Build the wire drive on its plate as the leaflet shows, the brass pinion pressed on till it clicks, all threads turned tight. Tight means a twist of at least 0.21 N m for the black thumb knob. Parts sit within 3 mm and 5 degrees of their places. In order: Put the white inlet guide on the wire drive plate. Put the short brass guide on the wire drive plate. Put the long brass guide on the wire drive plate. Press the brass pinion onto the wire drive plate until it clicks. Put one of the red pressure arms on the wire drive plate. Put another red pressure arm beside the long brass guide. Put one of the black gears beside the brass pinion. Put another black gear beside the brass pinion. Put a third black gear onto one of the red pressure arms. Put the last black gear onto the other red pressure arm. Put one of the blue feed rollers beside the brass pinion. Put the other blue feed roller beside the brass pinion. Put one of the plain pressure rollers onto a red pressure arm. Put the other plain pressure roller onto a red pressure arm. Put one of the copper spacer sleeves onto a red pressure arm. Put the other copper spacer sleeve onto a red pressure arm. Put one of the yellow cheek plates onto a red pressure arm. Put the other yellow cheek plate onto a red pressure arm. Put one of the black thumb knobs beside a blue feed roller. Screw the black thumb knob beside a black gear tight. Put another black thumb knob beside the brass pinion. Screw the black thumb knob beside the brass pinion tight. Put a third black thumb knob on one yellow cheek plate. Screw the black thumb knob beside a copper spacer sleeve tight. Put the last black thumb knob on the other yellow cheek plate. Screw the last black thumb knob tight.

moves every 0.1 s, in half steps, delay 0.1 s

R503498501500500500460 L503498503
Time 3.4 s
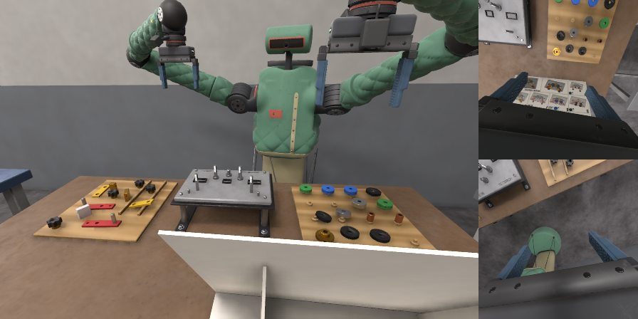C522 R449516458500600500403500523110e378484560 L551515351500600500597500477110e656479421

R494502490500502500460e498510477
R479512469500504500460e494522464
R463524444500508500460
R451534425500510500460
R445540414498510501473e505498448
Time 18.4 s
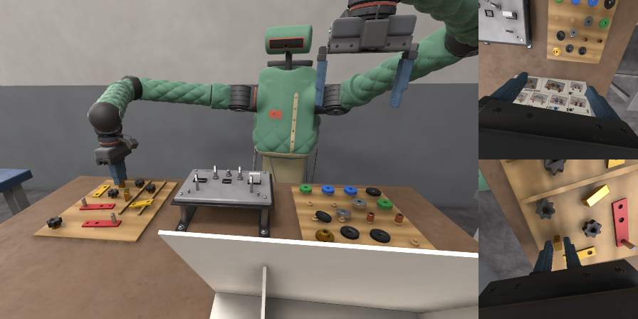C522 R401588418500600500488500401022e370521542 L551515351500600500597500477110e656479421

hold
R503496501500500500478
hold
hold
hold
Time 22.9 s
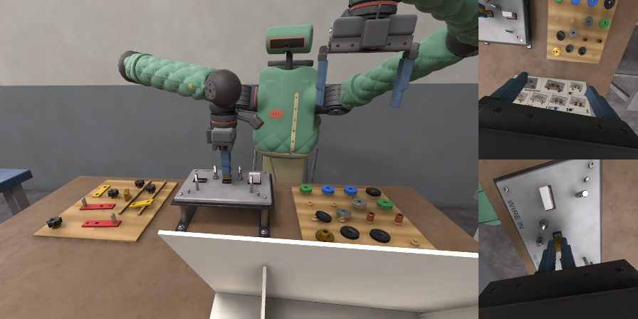C522 R491566390500600500491500400011e404498481 L552515351500600500597500477110e656478421

R501506502e511504485
R501506502500500500500
R501506502
R501506502
hold
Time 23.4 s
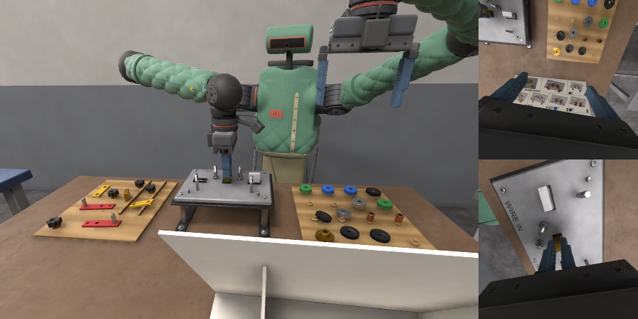C522 R492569390500600501491501400011e405498481 L552515351500600500597500477110e656478421

hold
R501500502500500500510 L501524504500496500460
R501496502500500500507 L500554506500490500460
R501474502 L498584507500484500460
R497450503500502500507 L497602510498480501460e503544481
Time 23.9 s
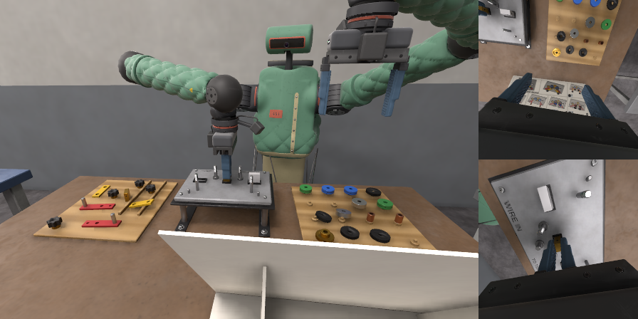C522 R491568390500600501491501400018e405497481 L551523351500600500598500482073e658483420

R483440505500508500500e501482508 L498614512500478500461e502546482
R461444509500516500500e492484518 L498616512500478500500e498550479
R428464513500528500500e474498532 L496618512501478502500e495554476
R400488514500540500500e461512543 L495618510501478502500e495554476
R389502514500544500500e458518547 L497614510500478500500e491552478
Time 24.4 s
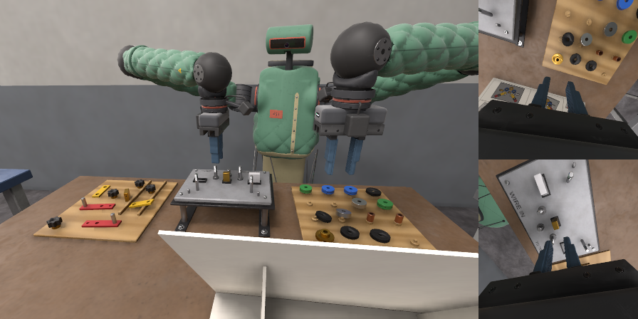C522 R483557391500600501478501402022e401493488 L550552354500600500600500500031e661491417

R382506517500546500500e458520551 L497610510500480500500e487552479
R386510517501546502500e463522547 L498582507498484501500e486542482
R388514516501546502500e466524544 L500554504498488501500e486532486
R388516516500546500500e469522542 L501526504
R390522515498544501500
